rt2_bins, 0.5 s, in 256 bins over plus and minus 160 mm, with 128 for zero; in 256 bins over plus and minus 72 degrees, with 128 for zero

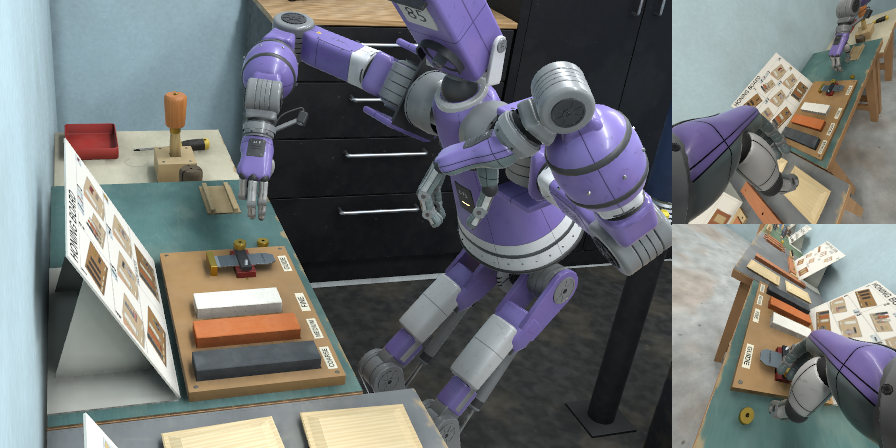R 430 -167 101, 0 0 -100, 58 81 0, 38, tips 15 20 124, 24 73 125, 6 74 125, -10 40 66. L 421 382 341, 0 0 -100, -65 76 0, 30, tips 15 -24 124, 21 -69 126, 4 -69 125, -12 -70 122. Base. Camera 1142 1139 834, -51 -73 -45, -85 53 9

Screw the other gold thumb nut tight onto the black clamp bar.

0 122 124 120 128 128 165 156 128 128 128 128 128 128 128 128 128 128 128 128 128 128 128 128 128 128 175 128 128 128 128 128 128 128 128 128 128 128 128 128 128 128
